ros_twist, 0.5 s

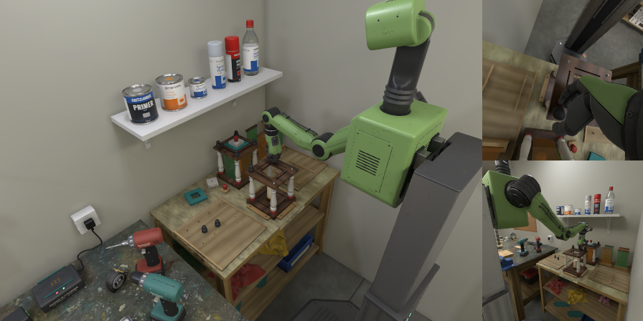R 627 -160 239, 55 -12 -83, -80 22 -56, 41, tips 15 19 125, 24 75 125, 7 74 125, -10 40 66. Base. Camera -215 698 1067, 63 -51 -58, -65 -76 -5

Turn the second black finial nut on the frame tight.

twist: {linear: {x: 0.000, y: 0.000, z: 0.000}, angular: {x: 0.00, y: 0.00, z: 0.00}}
gripper: {position: 0.022}
thumb: {thumb_x: 0.000, thumb_y: 0.012, thumb_z: 0.000}
index: {index_x: 0.000, index_y: -0.016, index_z: 0.000}
middle: {middle_x: 0.000, middle_y: -0.014, middle_z: 0.001}
ring: {ring_x: 0.000, ring_y: 0.000, ring_z: 0.000}
cmd_vel: {linear: {x: 0.000, y: 0.000}, angular: {z: 0.000}}
